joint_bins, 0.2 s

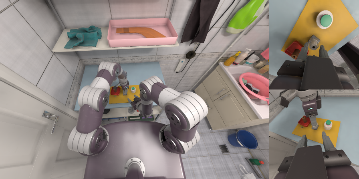R joints -31 23 80 88 0 -69 1, 390 11 964, 73 44 -52, 52 -86 -1, 54. L joints -13 60 24 67 0 30 -46, 513 83 898, 0 0 -100, -85 -52 0, 40. Torso joints 854. Base. Camera 12 -1 1715, 53 -1 -85, -2 -100 0

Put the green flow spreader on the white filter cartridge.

128 128 128 128 128 128 128 145 120 131 121 120 128 140 134 118 128 128 128 128
